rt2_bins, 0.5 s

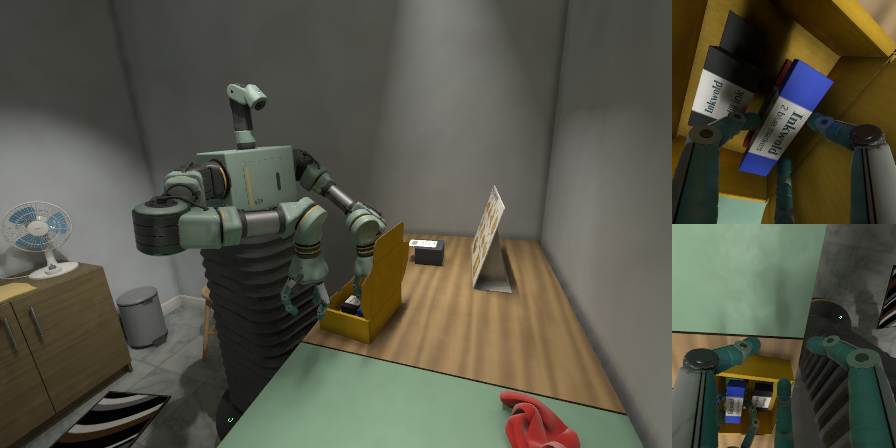R 436 -179 149, -10 2 -99, -98 15 11, 61, tips 0 -39 147, 33 19 146, -33 19 147. L 482 51 67, 13 1 -99, 39 92 7, 62, tips 0 38 147, 34 -20 147, -35 -20 147. Base. Camera 942 -658 561, -62 74 -28, 78 62 -7

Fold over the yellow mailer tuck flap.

0 128 128 128 128 128 128 145 128 128 128 128 128 128 128 128 128 120 127 163 128 128 128 145 128 128 128 128 128 128 129 128 128 128 128 128
